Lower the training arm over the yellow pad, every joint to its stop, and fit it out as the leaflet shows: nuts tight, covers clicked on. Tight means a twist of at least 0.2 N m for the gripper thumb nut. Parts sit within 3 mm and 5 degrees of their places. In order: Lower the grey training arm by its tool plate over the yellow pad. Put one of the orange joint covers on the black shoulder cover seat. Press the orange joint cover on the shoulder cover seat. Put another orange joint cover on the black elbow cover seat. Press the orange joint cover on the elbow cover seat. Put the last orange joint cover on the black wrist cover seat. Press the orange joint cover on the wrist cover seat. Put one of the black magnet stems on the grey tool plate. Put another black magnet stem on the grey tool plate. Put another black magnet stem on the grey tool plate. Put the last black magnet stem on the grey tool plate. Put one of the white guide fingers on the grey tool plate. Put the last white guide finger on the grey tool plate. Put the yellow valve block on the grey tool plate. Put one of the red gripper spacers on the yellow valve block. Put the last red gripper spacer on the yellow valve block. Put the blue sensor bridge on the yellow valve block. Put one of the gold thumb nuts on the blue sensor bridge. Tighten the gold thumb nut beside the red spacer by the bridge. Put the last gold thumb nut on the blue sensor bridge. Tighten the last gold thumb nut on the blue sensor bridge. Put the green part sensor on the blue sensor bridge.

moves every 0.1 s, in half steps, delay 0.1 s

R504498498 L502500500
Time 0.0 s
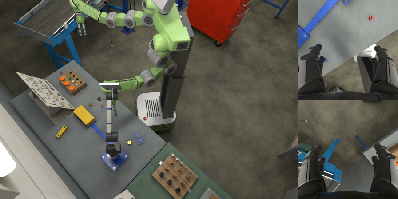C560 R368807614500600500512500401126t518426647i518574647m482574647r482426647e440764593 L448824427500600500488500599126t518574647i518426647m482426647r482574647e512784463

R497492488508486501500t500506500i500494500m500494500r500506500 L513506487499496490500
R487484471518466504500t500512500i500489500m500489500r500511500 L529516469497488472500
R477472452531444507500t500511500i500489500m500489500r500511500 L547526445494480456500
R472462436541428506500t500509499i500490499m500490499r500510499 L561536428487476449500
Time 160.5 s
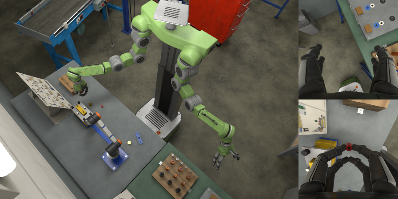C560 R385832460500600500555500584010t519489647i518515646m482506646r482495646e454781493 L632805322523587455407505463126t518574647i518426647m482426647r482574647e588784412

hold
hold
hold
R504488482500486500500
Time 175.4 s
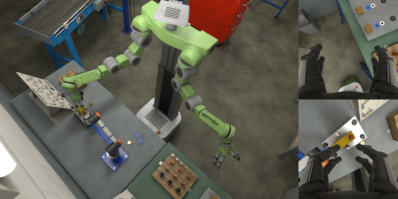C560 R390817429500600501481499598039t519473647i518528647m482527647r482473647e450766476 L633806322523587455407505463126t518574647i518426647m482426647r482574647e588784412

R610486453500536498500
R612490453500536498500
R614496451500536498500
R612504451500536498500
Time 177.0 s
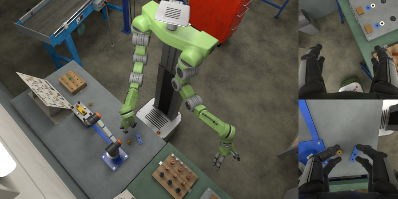C560 R480839389499600501578500562039t519473647i518528647m482527647r482473647e492791463 L633806322523587455407505463126t518574647i518426647m482426647r482574647e588784413

R573574469496534500500
R548568481496526500500
R523554492496516498500
R506534499498508498500
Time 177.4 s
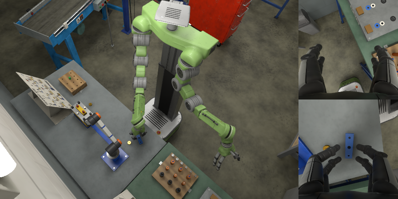C560 R496855382499600501591500542039t519473647i518528647m482527647r482473647e498795459 L633806322523587456407505463126t518574647i518426647m482426647r482574647e588784413

R500514502
R498504502
hold
hold
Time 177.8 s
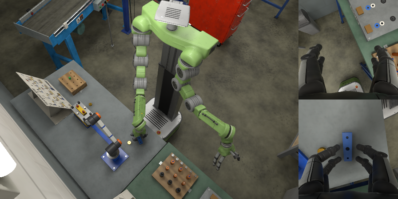C560 R497860382500600501592500539039t519473647i518528647m482527647r482473647e499796459 L633806322523587455407505463126t518574647i518426647m482426647r482574647e588784413

hold
R498508502498502500500
R496520502498502498500
R496526502
R498524500
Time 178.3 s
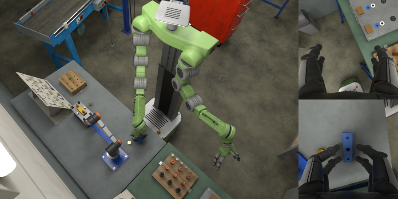C560 R497862381500600500592500538039t519473647i518528647m482527647r482473647e498796459 L633806322523587455407505463126t518574647i518426647m482426647r482574647e588784413

R500518500
R500512504
hold
hold
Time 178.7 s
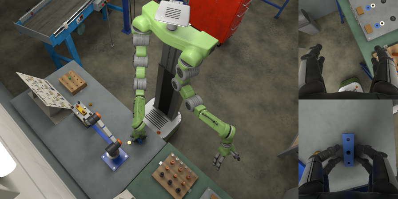C560 R496867381501600500592500538039t519473647i518528647m482527647r482473647e498797459 L633806322523587456407505463126t518574647i518426647m482426647r482574647e588784413

hold
R498500502t500505500i500494500m500494500r500506500
R500502502500500502500t500511500i500488500m500489500r500511500
R500502502t500512500i500488500m500488500r500512500
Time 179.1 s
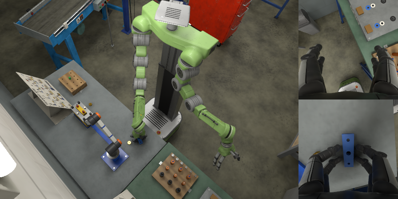C560 R496867381501600500592500538033t519476647i518525647m482525647r482475647e498797459 L633806322523587455407505463126t518574647i518426647m482426647r482574647e588784413

Rt500504499i500493498m500493498r500507498
R498502504t500508496i500486494m500486494r500513494
Rt500514493i500478490m500478490r500521490
Ri500478491r500522491
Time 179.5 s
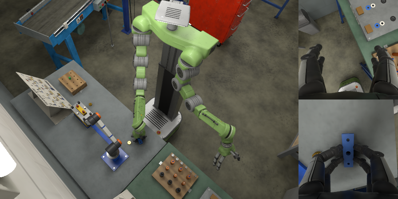C560 R496867381500600500592500538023t519480646i518520646m482519646r482480646e498797458 L633806322523587455407505463126t518574647i518426647m482426647r482574647e588784413

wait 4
R500498502
R500490504
R498480504
R489460513500496500500
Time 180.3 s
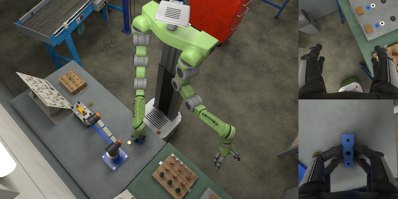C560 R496867381500600500592500538022t519481646i518519646m482519646r482481646e498797459 L633806322523587456407505463126t518574647i518426647m482426647r482574647e588784413

R474444527500494500500
R452438547500492500500
R432438567500490500500
R419444578500490500500
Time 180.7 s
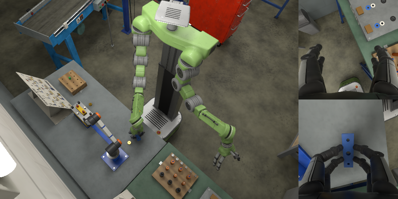C560 R491857387500600499591501542022t519481646i518519646m482519646r482481646e496798464 L633806322522587456407505463126t518574647i518426647m482426647r482574647e588784413

R415450580502490500500
R415454578504488500500
R413454575502488502500
R408452571502490502500
